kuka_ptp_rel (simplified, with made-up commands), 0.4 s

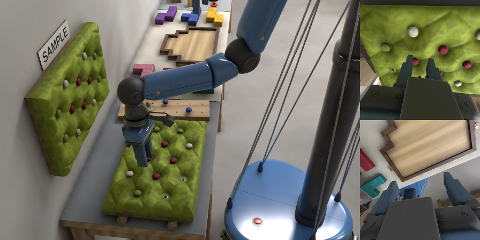R joints 6 14 100 0 -114 -6, 506 -259 219, 0 0 -100, 0 -100 0, 94. L joints 44 14 77 -6 -93 -39, 374 535 93, -10 5 -99, 9 -99 -5, 30. Torso joints 845. Base. Camera -65 1231 886, 33 -71 -63, -92 -40 -3

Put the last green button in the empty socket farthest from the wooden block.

R: PTP_REL {A1 -0.06, A2 0.05, A3 -0.09, A4 -0.02, A5 0.02, A6 0.05}
L: PTP_REL {A1 -13.63, A2 -4.36, A3 7.51, A4 -4.26, A5 -7.36, A6 3.65}
